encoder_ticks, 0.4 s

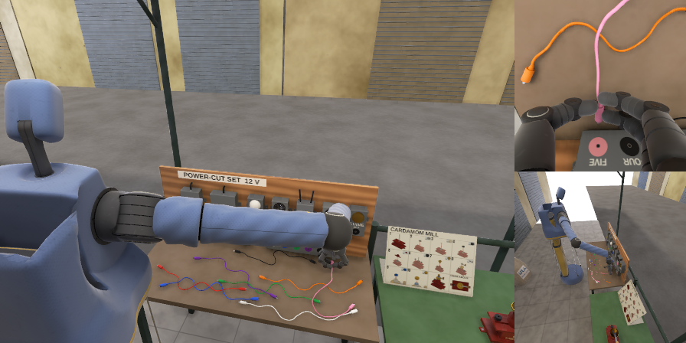R joints 48 77 -72 71 -57 -1 3, 625 -869 52, 13 -1 -99, 19 98 1, 2, tips 0 -15 159, 15 5 160, -15 13 161. Torso joints 912. Base. Camera -593 -644 1197, 88 11 -46, 11 -99 -1
2593,2922,1223,2854,1400,2038,2082,2,0,-15,159,15,5,160,-15,13,161,912,0,0,2048

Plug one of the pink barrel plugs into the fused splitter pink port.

2607,2892,1224,2811,1387,2032,2064,0,0,-8,155,15,0,157,-15,6,157,912,0,0,2048
